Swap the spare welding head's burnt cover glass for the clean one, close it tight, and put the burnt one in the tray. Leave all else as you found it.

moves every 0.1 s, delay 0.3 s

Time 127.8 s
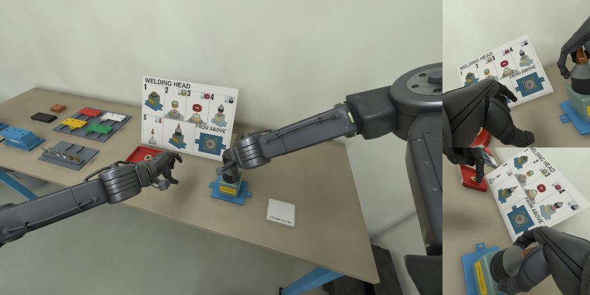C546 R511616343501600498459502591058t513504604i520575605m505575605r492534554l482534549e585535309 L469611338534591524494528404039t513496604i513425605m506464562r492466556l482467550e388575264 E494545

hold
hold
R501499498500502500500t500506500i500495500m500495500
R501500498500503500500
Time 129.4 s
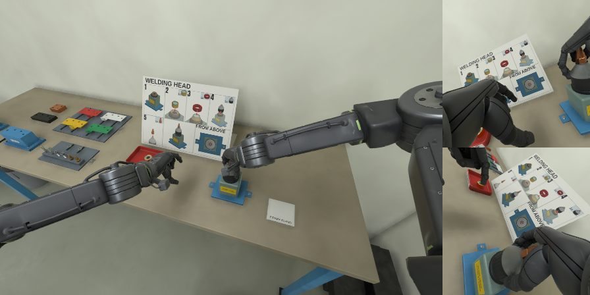C546 R511616343500600500465500594043t506512604i521567605m505568605r492534552l483533548e588540309 L469611338534591524494528404039t513496604i513425605m506464562r492466556l482467550e388575265 E494545

Rt522539487r500500498
R499499498500503500500t523539487i495480495r500500498l500500498
Rt523539486l500501498
R498499498
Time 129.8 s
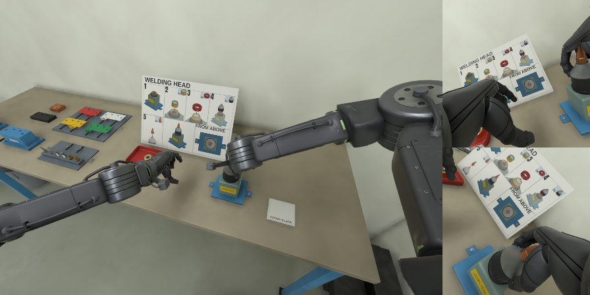C546 R512616343500600500495500600041t501513603i522566605m506566605r492534550l483533545e582541311 L469610338534591524494528404039t513496604i513425605m506464562r492466556l482467550e388575264 E494545

Rt524539486i497479495r499501499
R498499498500507500500
R497499498500517500500e482494506
R497499498500521500500e476491507
R495499498500516500500i496477494m499484494r500501499l500501500
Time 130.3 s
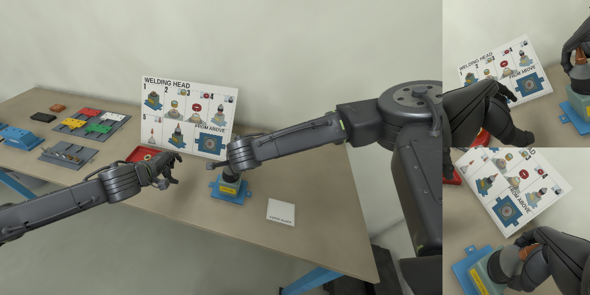C546 R512616343500600500496500600041t503513603i521567605m506566605r492534548l482534543e582541311 L469610338534591524494528404039t513496604i513425605m506464562r492466556l482467550e388575264 E494545

Rt511537488i497480496m500485495
hold
hold
Rt515534489r500501500
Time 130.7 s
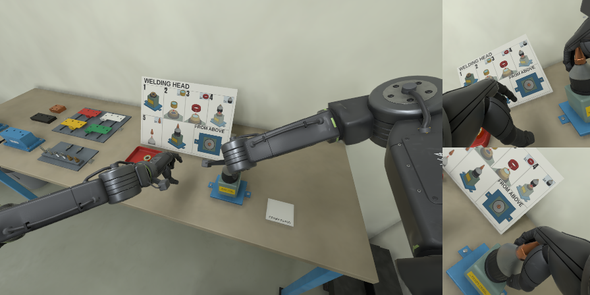C546 R512616343500600500513500599038t504514603i520567605m505563604r491535548l482534543e576539312 L468611338534591524494528404039t513496604i513425605m506464562r492466556l482467550e387575265 E494545

R494499498500502500500
R493499498499510500500e484491503
R493499498499518500500t517534489e474485504
R493498498499518500500e474486504
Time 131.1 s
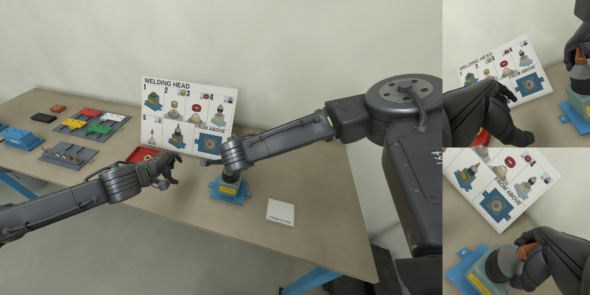C546 R512616343500600500516500599036t500516603i520566605m504563604r492535547l482535543e576539313 L469611338534591524494528404039t513496604i513425605m506464562r492466556l482467550e387575265 E494545

Rt520534489i497481495m500484494e482493503
R494498498
Rt524532489i496480495m499483494l500500499
hold
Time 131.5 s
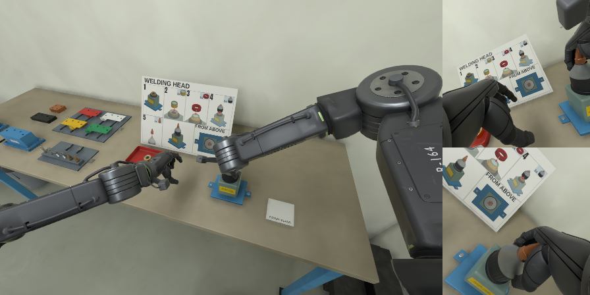C546 R512616343500600500530500595034t497518602i521566605m505563605r492536547l482535543e570536313 L469611338534591524494528404039t513496604i513425605m506464562r492466556l482467550e387575265 E494545

Rt525532489
R493498498500506500500e489496501
R493498499500516500500t526532489m501485495e476488501
R493498499500520500500e472486501
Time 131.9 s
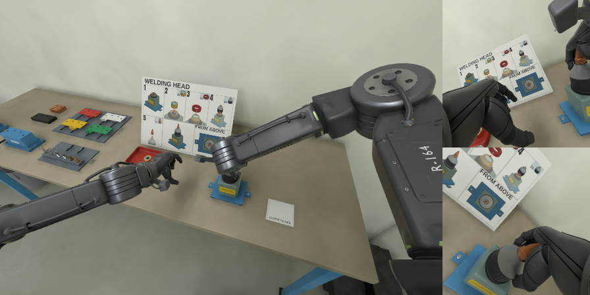C546 R512617343500600500534500594033t497518602i521566605m504562604r492536547l482535543e569536314 L469611338534591524494528404039t513496604i513425605m506464562r492466556l482467550e387575264 E494545

R493498499499516500500t517531490i497481496m501487495
hold
L497500500500500500500
hold
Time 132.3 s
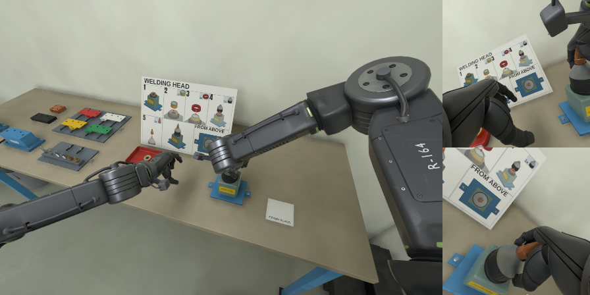C546 R512617343500600500545500589030t497520601i520565605m504561604r492536547l482535542e564533314 L468611338534591524494528404039t513496604i513425605m506464562r492466556l482467550e387575265 E494545

hold
R492498500499510500500e484494500
R492498500499519500500e473489499 L497500499
R492497500500519500500e474490499
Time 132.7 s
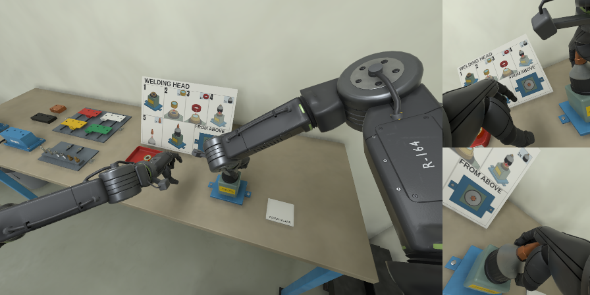C546 R512617343500600500552500585028t494523600i521565605m505561604r492536547l482535542e562532314 L468611338534591524494528404039t513496604i513425605m506464562r492466556l482467550e387575265 E494545

Re483494499
R492497500t521523494
L498500499
hold
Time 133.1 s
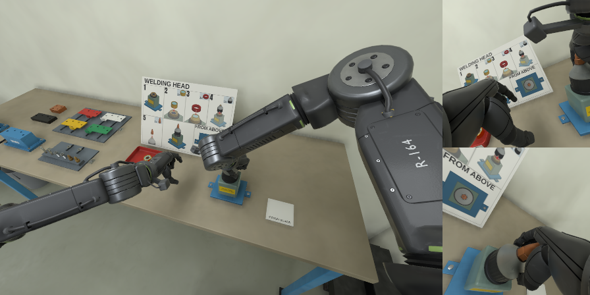C546 R512617343500600500564499577024t492526599i521564605m505561604r492536547l482535542e557530314 L468611338533591524494528404039t513496604i513425605m506464562r492466556l482467550e387575265 E494545

hold
R492497501499511500500e485496499
R492497501499520501500e475492497
R492497501499520501500t523527491i496477495m500483495e476492497
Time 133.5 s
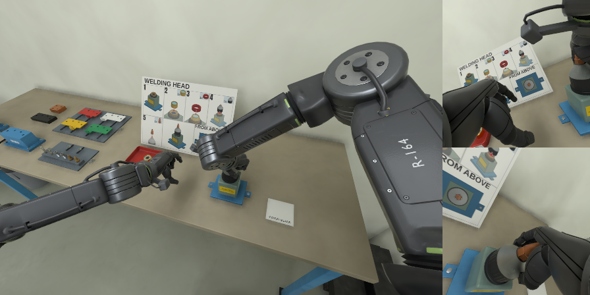C546 R512617343500600501567499574023t491527599i522564605m505561604r492536547l482535542e555529314 L468611338533591524494528404039t513496604i513425605m506464562r492466556l482467550e387575265 E494545

R491497501t523527490i496475493m500481494
hold
R491498502499501500500
hold
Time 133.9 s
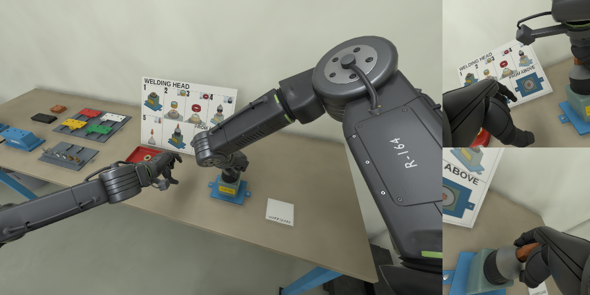C545 R512617343500600501579500562018t491531598i521563606m505559604r492536547l482535542e550527314 L468611338533591524494528404039t513496604i513425605m506464562r492466556l482467550e387575265 E494545

hold
R490498500499497501500t518515494i498481494m498485494l500500501
R489498500500495501500t515496505i499494499m499497499r500499503l501499503
R489498500500494501500t516474510i499508500m499512501r500497505l501498506
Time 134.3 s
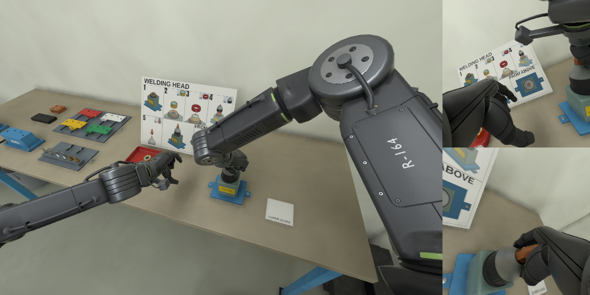C546 R512617343501600500580499560006t494541595i520560605m506557604r492536547l482535542e549527313 L468611338533591524494528404039t513496604i513425605m506464562r492466556l482467550e387575265 E494545

R490498500500493501500t512465509i500513500m500517501r500499504l500499504
R490499500500491501500t516458508i500514499m500517500
R492502500499487500500t521459505i500508499m500509500r500500502l500500501
R492502500499472501500t526456504i500502500m500502500
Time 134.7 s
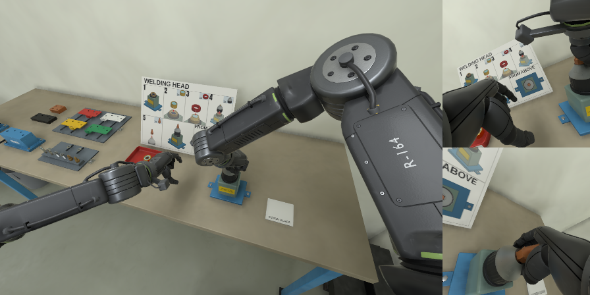C546 R512616343500600500578499563014t493537597i520565606m505563605r492534551l482533546e549526313 L468611338533591524494528404039t513496604i513425605m506464562r492466556l482467550e386575265 E494545

R491503498499456501500t531454501l501500501e527498499
R491503496500444501500t533455499r500500502l500500501e541501498
R497500497500438500500t509497499l500500501e561513498
R502499497500436501500t495514503l500500501e575528495
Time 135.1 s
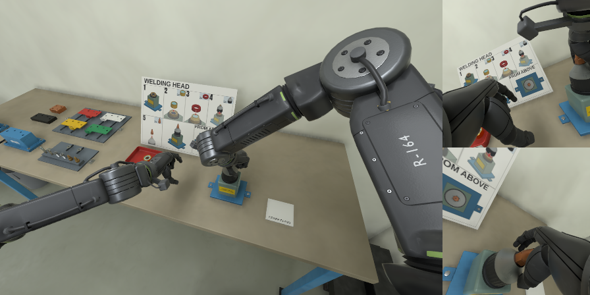C546 R511616343500600499563501577055t501507603i520575605m505575605r492534553l482533548e552524312 L468611338533591524494528404039t513496604i513425605m506464562r492466556l482467550e387575265 E494545

R503499499500435501500t491519504r500500502e578537491
R504500500501435501500r500500501l501500501e569534486
R502499500501438501500t496506501e555526484
R501498500502455501500
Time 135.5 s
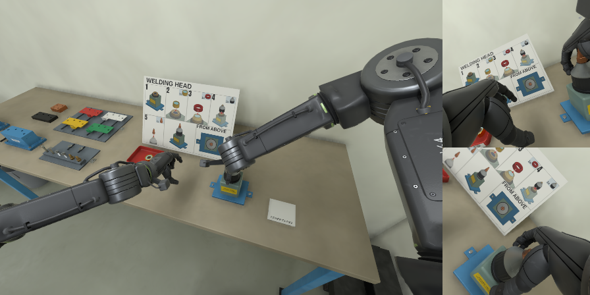C546 R511616343501600499501501600066t518495603i520574606m505574605r492534555l482533549e570527312 L469611338534591524494528404039t513496604i513425605m506464562r492466556l482467550e389575265 E494545

R500498499502474502500
hold
hold
hold
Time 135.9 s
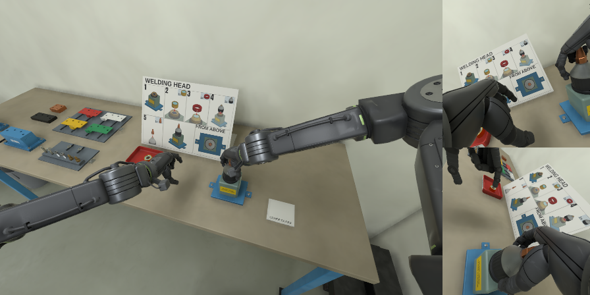C546 R511616343501600499443501582058t513504605i520574606m505574605r492534556l482533550e588536308 L469611338534591524494528404039t513496604i513425605m506464562r492466556l482467550e388575265 E494545

hold
R500500499500501500500t500503500i500496500m500495500
R500500499500503500500
R500500499500504500500t500503500i500496500m500495500
R500499499500505500500t500503500i500496500m500495500
